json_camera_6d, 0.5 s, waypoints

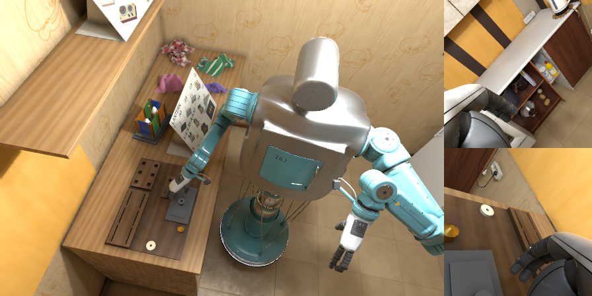R -195 211 1270, -7 57 82, -87 36 -33, 52, tips 15 13 125, 24 80 126, 6 80 126. L 330 283 806, -7 57 82, 33 -76 56, 96, tips 15 12 123, 21 -106 124, 4 -106 125. Base. Camera 1271, 7 -57 -82
{"right": {"position": [-0.195, 0.211, 1.270], "rotation": [0.483, 0.737, -0.473, -0.873, 0.362, -0.326], "gripper": 0.052, "thumb": [0.015, 0.013, 0.125], "index": [0.024, 0.080, 0.126], "middle": [0.006, 0.080, 0.126]}, "left": {"position": [0.330, 0.283, 0.806], "rotation": [-0.942, -0.305, 0.139, 0.328, -0.760, 0.561], "gripper": 0.096, "thumb": [0.015, 0.012, 0.123], "index": [0.021, -0.106, 0.124], "middle": [0.004, -0.106, 0.125]}, "base": [0.000, 0.000, 0.000]}

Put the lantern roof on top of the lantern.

{"right": {"position": [-0.190, 0.239, 1.297], "rotation": [0.540, 0.707, -0.456, -0.839, 0.412, -0.355], "gripper": 0.052, "thumb": [0.015, 0.013, 0.125], "index": [0.024, 0.080, 0.126], "middle": [0.006, 0.081, 0.126]}, "left": {"position": [0.330, 0.283, 0.806], "rotation": [-0.942, -0.305, 0.139, 0.328, -0.760, 0.561], "gripper": 0.096, "thumb": [0.015, 0.012, 0.123], "index": [0.021, -0.106, 0.124], "middle": [0.004, -0.106, 0.125]}, "base": [0.000, 0.000, 0.000]}
